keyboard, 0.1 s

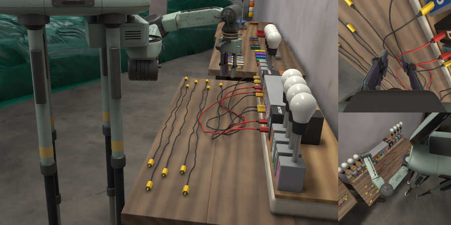R 265 452 1618, 4 100 3, 70 0 -71, 34. Base. Camera 588, 1 37 93, 100 -2 0

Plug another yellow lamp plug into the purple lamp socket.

> d1 f2 w23 q4
